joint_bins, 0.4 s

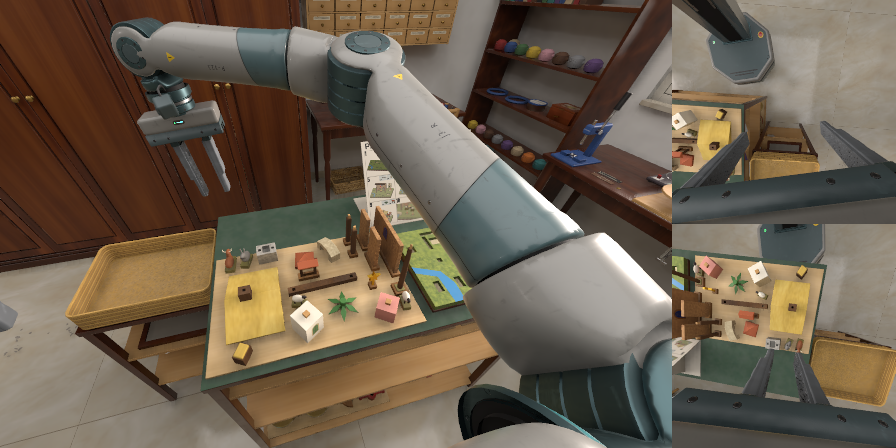R joints 107 8 -96 65 -75 99 -111, 689 -22 1122, -3 -10 -99, 22 97 -10, 36. L joints 112 61 -87 122 -69 103 -116, 464 320 1148, 0 0 -100, 0 100 0, 128. Torso joints 719. Base. Head -27 41. Camera 131 -35 1451, 66 -34 -66, -45 -89 0

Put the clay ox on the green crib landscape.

103 108 118 93 113 113 119 71 128 128 128 128 128 128 128 255 128 128 128 128 128 128
